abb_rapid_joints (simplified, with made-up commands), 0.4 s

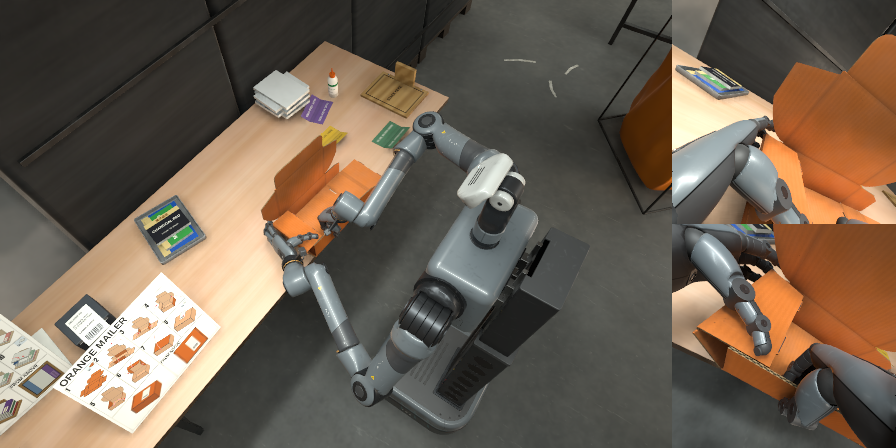R joints 71 40 -84 116 51 -84 107, 486 20 921, -24 7 -97, 95 -20 -25, 0, tips 10 40 121, 24 53 122, 6 57 122, -13 57 121. L joints 3 32 -20 115 48 -30 63, 587 92 977, 20 -93 -32, -98 -21 1, 96, tips 19 34 108, 32 -127 108, 6 -129 110, -20 -124 110. Torso joints 688. Base. Camera 9 598 2237, 32 -40 -86, -82 -57 -4
T_ROB_R: MoveAbsJ [71.3,40.3,-84.5,116.2,51.0,-83.9,107.2], v10, fine, tool0;
T_ROB_R: g_MoveTo 0.0;
T_ROB_R: Set_thumb [10.1,39.8,121.0];
T_ROB_R: Set_index [24.0,52.6,122.5];
T_ROB_R: Set_middle [5.6,56.6,122.4];
T_ROB_R: Set_ring [-13.5,57.3,121.3];
T_ROB_L: MoveAbsJ [3.3,31.7,-20.0,115.0,48.1,-30.2,62.9], v10, fine, tool0;
T_ROB_L: g_MoveTo 96.0;
T_ROB_L: Set_thumb [19.0,34.1,108.2];
T_ROB_L: Set_index [31.5,-127.4,108.5];
T_ROB_L: Set_middle [5.6,-128.6,109.9];
T_ROB_L: Set_ring [-19.8,-124.2,109.9];
Set_torso [687.9];
Set_base [0.0,0.0,0.0];

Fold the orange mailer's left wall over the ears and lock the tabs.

T_ROB_R: MoveAbsJ [71.4,40.1,-84.4,115.9,51.2,-83.9,107.1], v10, fine, tool0;
T_ROB_R: Set_thumb [16.9,61.7,111.1];
T_ROB_R: Set_index [23.5,42.5,117.9];
T_ROB_R: Set_middle [5.6,55.1,121.6];
T_ROB_R: Set_ring [-12.6,52.2,119.4];
T_ROB_L: MoveAbsJ [11.9,44.1,-19.0,112.8,72.4,-36.0,48.3], v150, fine, tool0;
T_ROB_L: Set_thumb [16.0,6.2,123.0];
T_ROB_L: Set_index [30.8,-111.3,116.8];
T_ROB_L: Set_middle [5.6,-117.0,115.3];
T_ROB_L: Set_ring [-19.6,-120.8,112.7];
